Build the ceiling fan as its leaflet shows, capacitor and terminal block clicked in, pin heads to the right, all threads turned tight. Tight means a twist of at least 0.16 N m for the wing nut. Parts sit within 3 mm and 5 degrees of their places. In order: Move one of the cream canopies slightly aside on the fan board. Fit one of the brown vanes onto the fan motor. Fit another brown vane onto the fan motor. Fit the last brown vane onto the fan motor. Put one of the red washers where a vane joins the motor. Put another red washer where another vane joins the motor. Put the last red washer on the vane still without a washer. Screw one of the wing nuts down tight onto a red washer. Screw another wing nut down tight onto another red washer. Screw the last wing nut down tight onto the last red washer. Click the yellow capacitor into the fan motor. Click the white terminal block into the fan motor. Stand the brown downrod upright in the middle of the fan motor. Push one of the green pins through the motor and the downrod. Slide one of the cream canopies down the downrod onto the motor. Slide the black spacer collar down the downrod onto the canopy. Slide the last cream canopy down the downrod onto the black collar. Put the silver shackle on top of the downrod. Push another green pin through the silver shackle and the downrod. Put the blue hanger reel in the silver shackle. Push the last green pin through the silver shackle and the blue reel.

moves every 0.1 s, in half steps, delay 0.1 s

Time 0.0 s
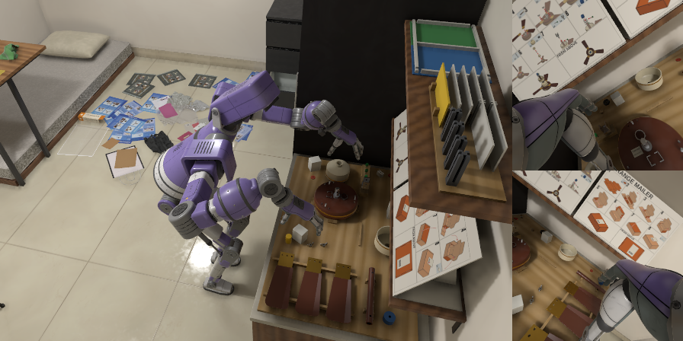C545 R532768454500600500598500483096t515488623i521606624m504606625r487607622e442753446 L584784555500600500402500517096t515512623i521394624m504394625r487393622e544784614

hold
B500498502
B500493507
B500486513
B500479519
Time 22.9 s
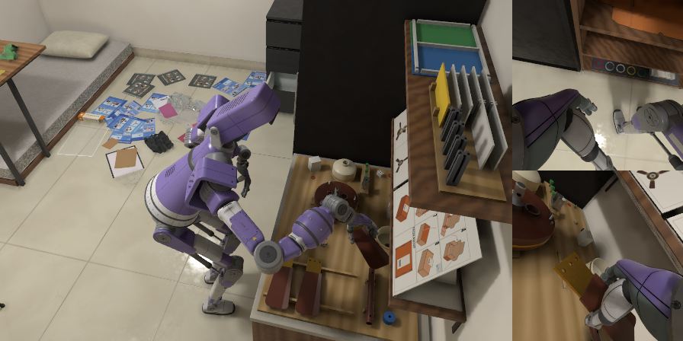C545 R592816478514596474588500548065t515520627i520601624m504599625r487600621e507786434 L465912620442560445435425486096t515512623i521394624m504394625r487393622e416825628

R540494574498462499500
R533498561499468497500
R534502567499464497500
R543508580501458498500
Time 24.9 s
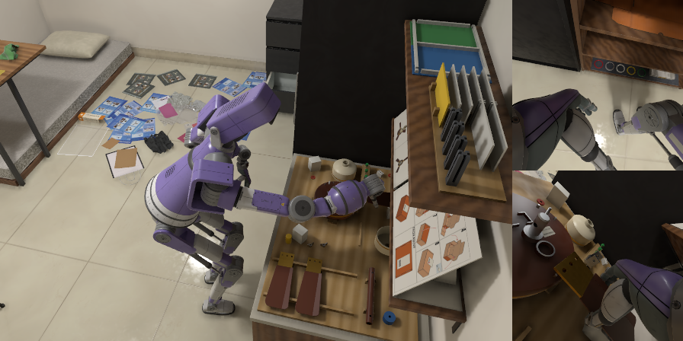C545 R619826529532595494517501599065t515520627i520601624m504599625r487600621e535785483 L465912620442560445435425486096t515512623i521394624m504394625r487393622e416825628

R500510500
R498512499
R498512499
R500512500
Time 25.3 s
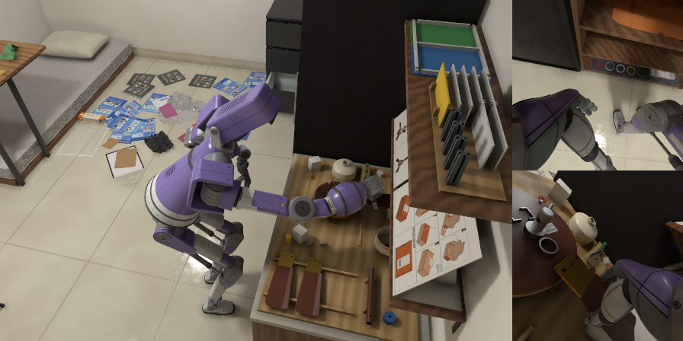C545 R619828529532594493517502599065t515520627i520601624m504599625r487600621e534786483 L465912620442560445435425486096t515512623i521394624m504394625r487393622e416825628

R502510501
R500510500
R500510500
R500510500
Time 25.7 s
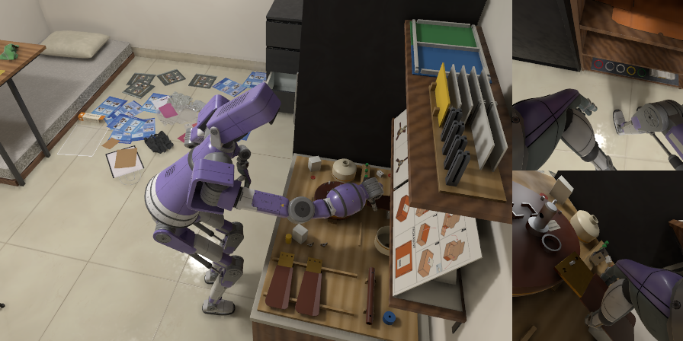C545 R619831529532594493517502599065t515520627i520601624m504599625r487600621e534787484 L465912620442560445435425486096t515512623i521394624m504394625r487393622e416825628

R500508500
hold
hold
Rt501497498i500502500m500508499r500505499
Rr500507499
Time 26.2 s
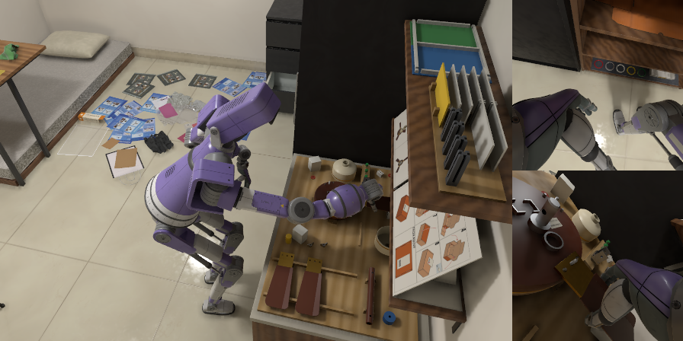C545 R619832529532594493517501599065t515520627i520601624m504599625r487600621e534788484 L465912620442560445435425486096t515512623i521394624m504394625r487393622e416825628

Rm500508499r500508498
Ri500502500m500505500r500504500
Rt500500499m500502500
Ri500503499
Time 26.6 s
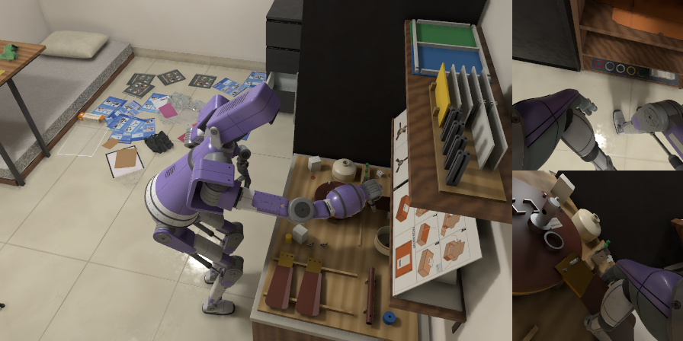C545 R619832529532594493517501599075t516517625i520605624m504609624r487608620e534788484 L465912620442560445435425486096t515512623i521394624m504394625r487393622e416825628

Ri500505498r500501500
Rm500500501
Ri500502499
hold
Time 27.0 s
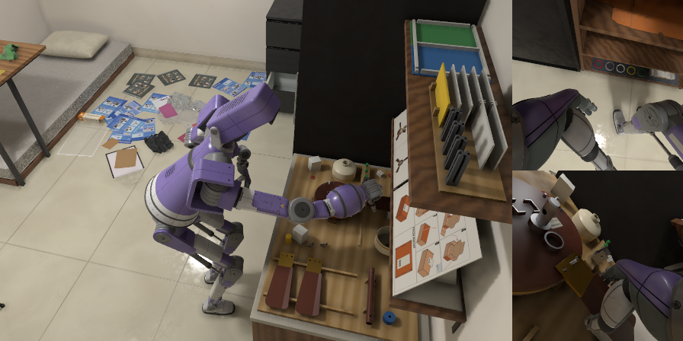C545 R619832529532594493517502599077t516518624i521609622m504609625r487609620e534788484 L465912620442560445435425486096t515512623i521394624m504394625r487393622e416825628

Ri500497501r500501501
Rr500500501
R500498500i501497501r500500501
R497482501i501497501
R493466501i500497501m500501499e500486479
R486456501i500497501
R477456501m500501500
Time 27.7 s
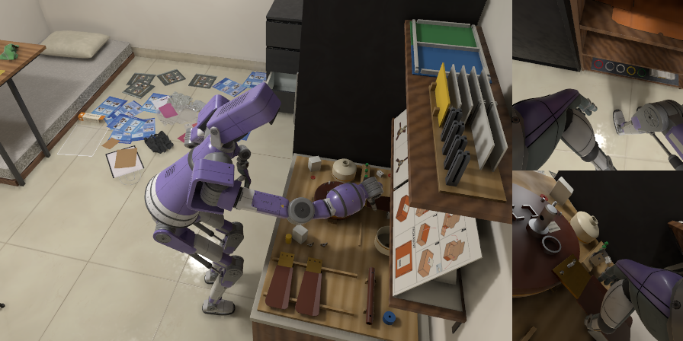C545 R619829529532594493517502599074t516518624i521605624m504609625r487610621e534787482 L465912620442560445435425486096t515512623i521394624m504394625r487393622e416825628

R468464501
R462470500
R457472499
R457472499i500499501
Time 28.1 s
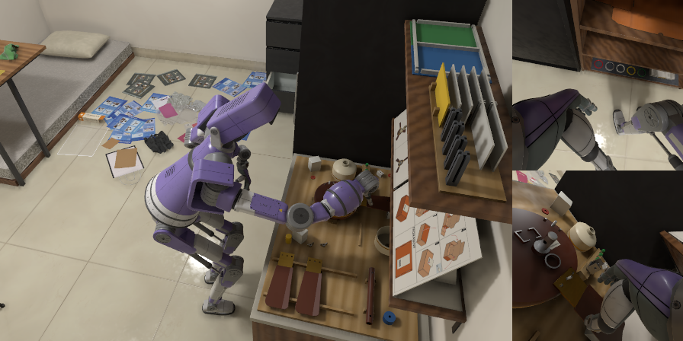C545 R612821529533594493517502599074t516517624i521603624m504610625r487610621e532786473 L465912620442560445435425486096t515512623i521394624m504394625r487393622e416825628

R460474499
R469480499i500501500
R482488499i500505498
Ri500506498
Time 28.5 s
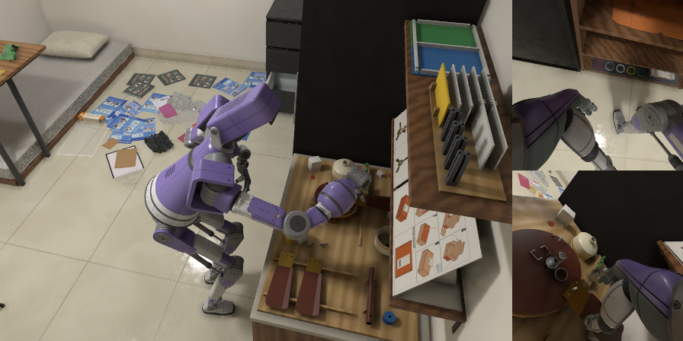C545 R604815529533594493517502599074t516517624i521603625m504610625r487610621e530786466 L465912620442560445435425486096t515512623i521394624m504394625r487393622e416825628

Ri500503499
hold
Ri500501500
R500492500e499496502 L500492500e500492504
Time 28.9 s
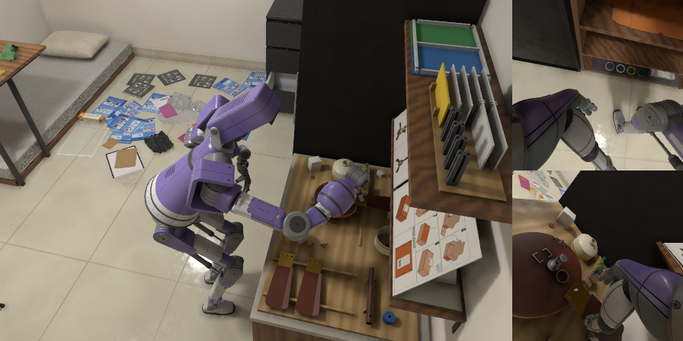C545 R603815529532594493517501599076t516517624i521607624m504610625r487610621e530786465 L465912620442560445435425486096t515512623i521394624m504394625r487393622e416825628

R500478500e498492508 L502480501e501478510
R502462501501500498500e497482514 L504468500e502464513
R502450501e496472516 L504456500e500454513
R500442500e498464517 L503446499e495448513
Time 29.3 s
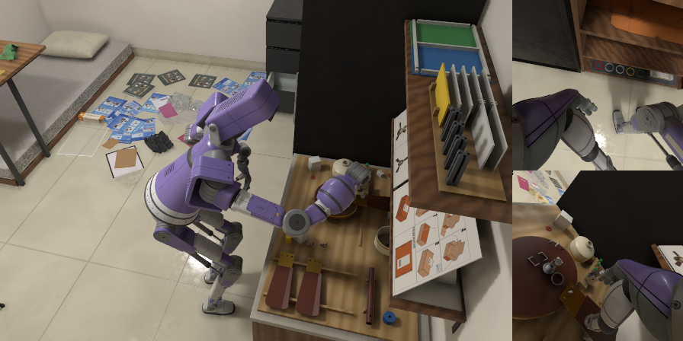C545 R603808529533594493517501599076t516518624i521607624m504610625r487610621e529784467 L466906620442560445435425486096t515512623i521394624m504394625r487393622e416820630

R500450500e497462514 L503450499501500498500e495452509
R500452500e496460511 L502454501e496454507
R500458500498500499500e494464511 L502460501e499460506
R500458500e494462511 L502460501e501460507
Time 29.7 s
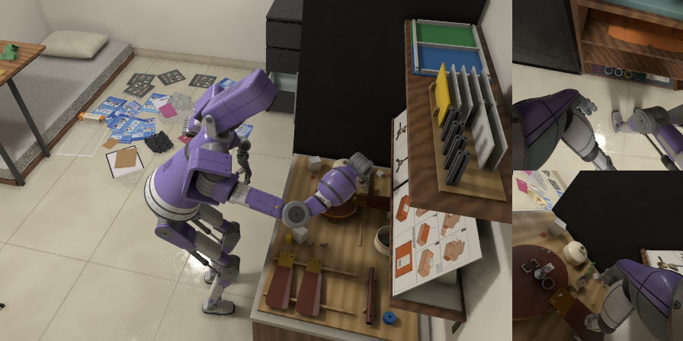C545 R603797529533594494517501599076t516518624i521607624m504610625r487610621e529776470 L467896620443561445434426485096t515512623i521394624m504394625r487393622e416810632

R500460500500500500500e493462510 L500460500e500460504
R500456500e492458511 L500460500498500499500e500460504
R500460500e491458513 L500462500e501460503
R500458500e491456513 L500460500e500458504
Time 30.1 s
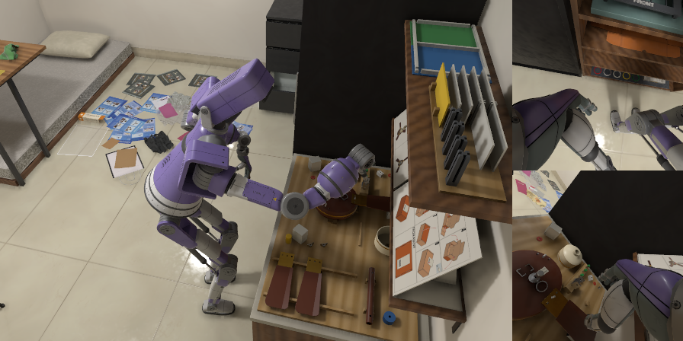C545 R603787529534594493517501599076t516518624i521607624m504610625r487610621e527767473 L467887620443561445434426486096t515512623i521394624m504394625r487393622e416801634

R500462500e490456515 L500460500e500458504
R499464502e488458518 L497460501e500458504
R500474500e484460521 L496466500501500503500e501460503
R500488500499500502500e483466523 L494478499e504468502
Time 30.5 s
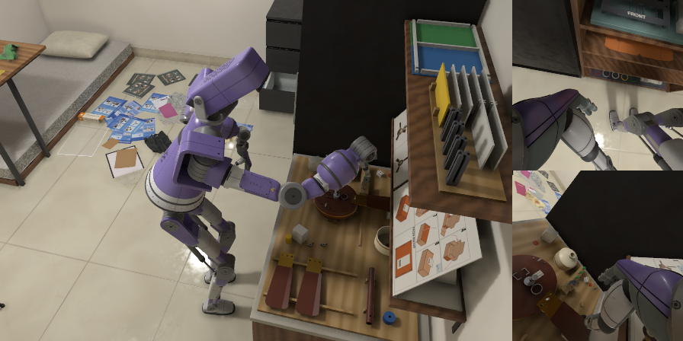C545 R603779529534594493517501599076t516518624i521607624m504610625r487610621e525758476 L467878620443561445434426486096t515512623i521394624m504394625r487393622e415792634

R500506500e490486518 L491494500501500503500e504482502
Re496504507
hold
R500492500500500500500
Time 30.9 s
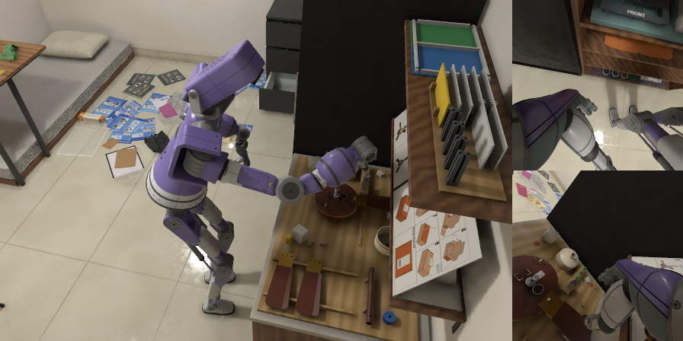C545 R603780529532594493517502599076t516518624i521607624m504610625r487609621e523754479 L465877620442560445436425485096t515512623i521394624m504394625r487393622e416788635

hold
Rt500487500i500490502m500482500r500483501
Rt499479500i500490502m500487500r500488501
Rt499476500i500498501m500497500r500498500
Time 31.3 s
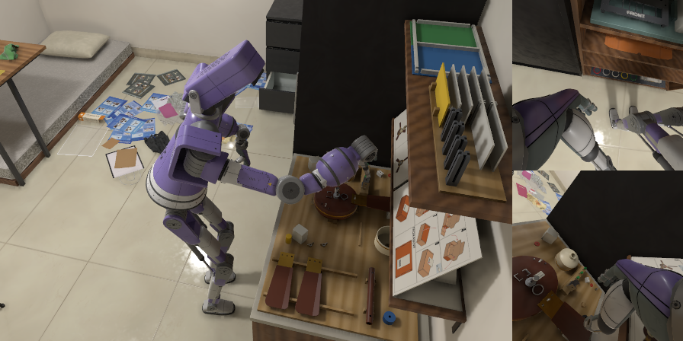C545 R603780529532594493517502599074t515511624i521600626m504600625r487600622e523754480 L465877620442560445435425485096t515512623i521394624m504394625r487393622e416788635

Rt500482499i500509497m500509500r500510499
Rt501490498
Rr500504500
hold
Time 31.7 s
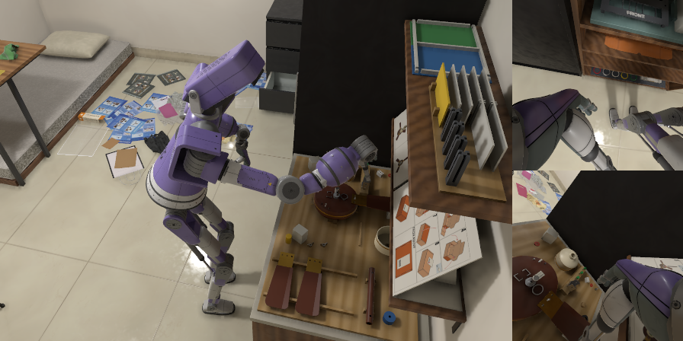C545 R603780529532594493517502599096t515490623i521601626m504606625r487607621e523754480 L465877620442560445435425485096t515512623i521394624m504394625r487393622e416788635

hold
Rt499499500
hold
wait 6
R490502497498490495500t500508502i500498500m500496500r500495500
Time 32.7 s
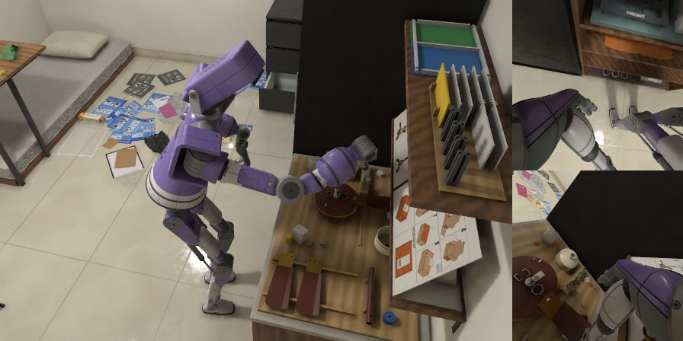C545 R603779529532594493517502599096t515488623i521602625m504606625r487607622e523754480 L465877620442560445435425485096t515512623i521394624m504394625r487393622e416788635

R476508494496478491500m500495500
R459514487492468489500i500499500m500495500r500496500
R449514481491462488500m500496500r500496500
R447516476489464492500
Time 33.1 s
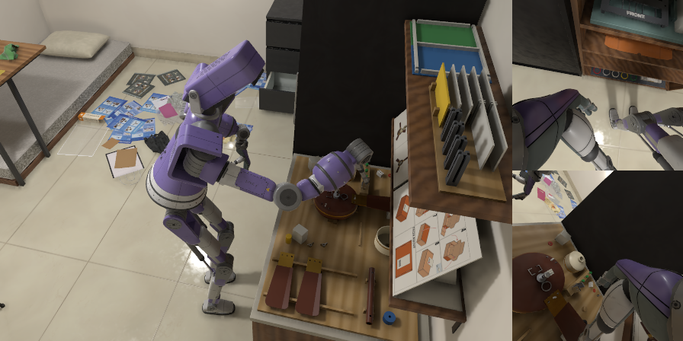C545 R597781527540592496499505600088t515495625i521596627m504601625r487602622e521758475 L465877620442560445435425485096t515512623i521394624m504394625r487393622e416788635

R447518471489468496500
R435524460488466498500t500504500i500506498m500499500
R422530446487462500500t501515502i500499500m500496500
R415534435485462503500t500499499i500504498m500499500
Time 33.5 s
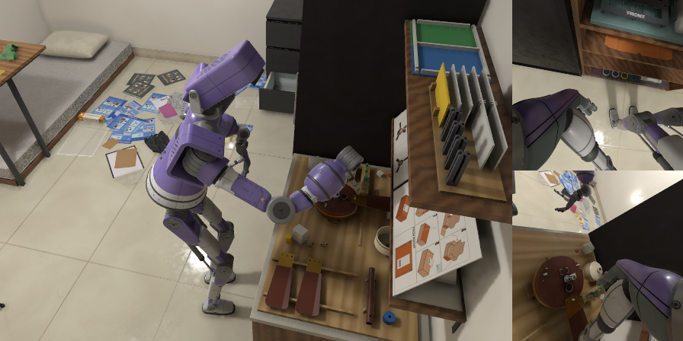C545 R584786520545589499474515595084t515498625i520596627m504599625r487599622e515763465 L465877620442560445435425486096t515512623i521394624m504394625r487393622e416788635

R413536430485464506500t500495499
R415540426486466508500
R418542426485466510500i501505498m500501500
R418544421486468513500
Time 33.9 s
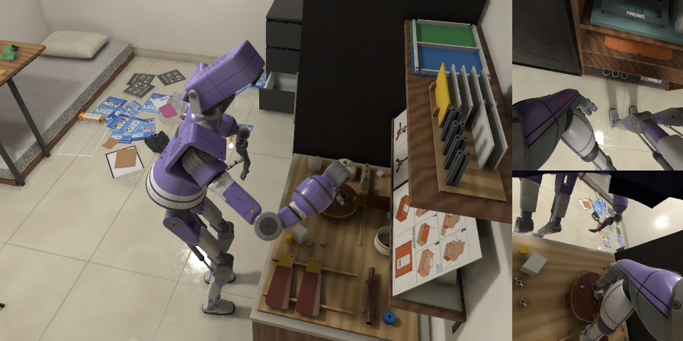C545 R566794504542591500449523583085t515496624i520595627m504598625r487599622e505767451 L465877620442560445435425485096t515512623i521394624m504394625r487393622e416788635

R422544421488470514500
R427544421488472514500t500510501i500504499m500497500
R428546420490472515500t500499500i500507498m501500500
R429550418490472515500i500504498m500501500
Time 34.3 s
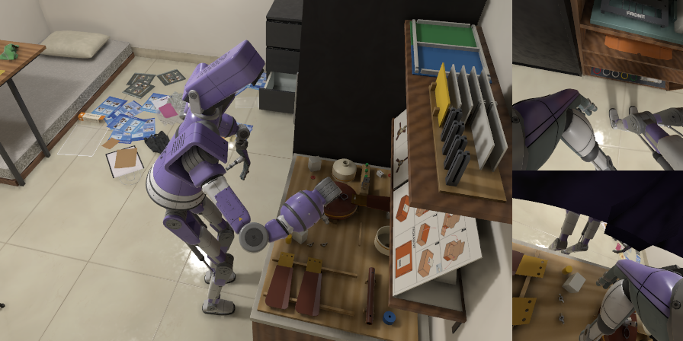C545 R549804487534594500430525567081t515500625i521596627m504597625r487599622e494767439 L465877620442560445435425485096t515512623i521394624m504394625r487393622e416788635

R431552417491472516500
R436554417490472518500i500502499
R440554417490472518500
R440556417493472517500i500504498
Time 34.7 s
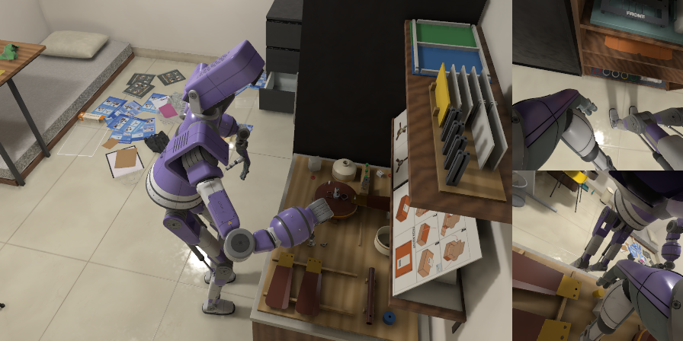C545 R534815469523597500415520549087t515495624i521595627m504598625r487599622e483765430 L465877620442561445435425485096t515512623i521394624m504394625r487393622e416788635

R441558416495472518500t500504501i500507498m500499500
R449554422495476518500t501513502i500502500m500496500
R455552428496476516500t501523501i500496501m500493500
R468540446496482511500t501523500i500492501m500493500 L500500500
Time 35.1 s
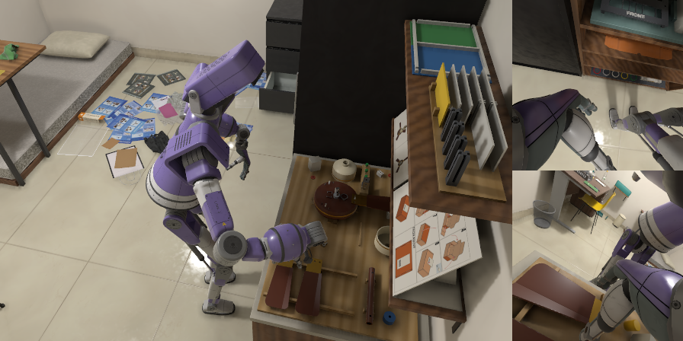C545 R522827452510600500405510531079t515503626i521597627m504596625r487599622e476763426 L465877620442561445435425485096t515512623i521394624m504394625r487393622e416788635

R479528463498488508500t500488498i500503498m500504500
R489514483i500506497
hold
hold
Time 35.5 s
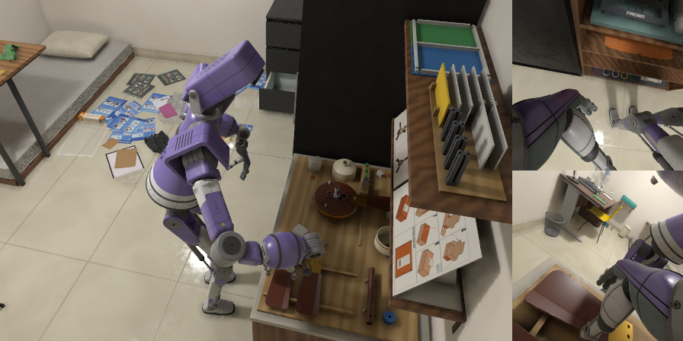C545 R518832445505600499403505523083t515499625i521597625m504598625r487599622e474763426 L465877620442561445435425485096t515512623i521394624m504394625r487393622e416788635

hold
hold
R503516499
R504530497
R503536499
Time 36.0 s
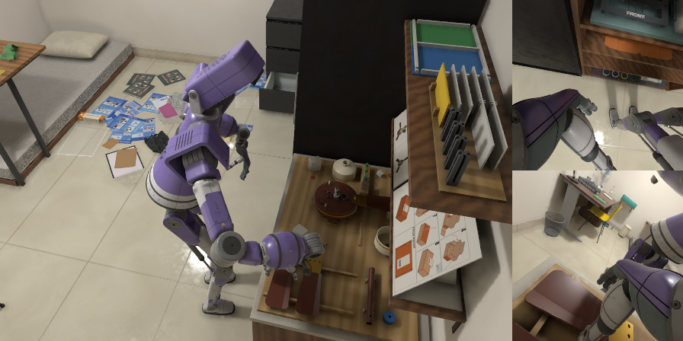C545 R518834445505600499403505523088t515496624i521598625m504598625r487599622e474763426 L465877620442561445435425485096t515512623i521394624m504394625r487393622e416788635

R503534499
R503530499
R500524500498498499500
R499514502
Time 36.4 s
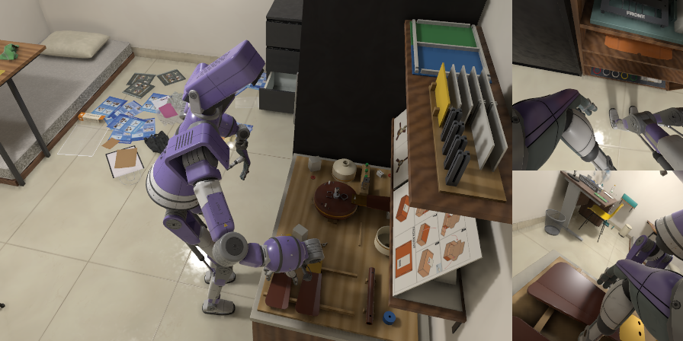C545 R519841444505600499403505523088t515496624i521598625m504598625r487599622e476767428 L465877620442561445435425485096t515512623i521394624m504394625r487393622e416788635

R500504500
hold
hold
Rt500504500i500495500m500497500r500498500
Rt500506500i500493500m500495500r500496500
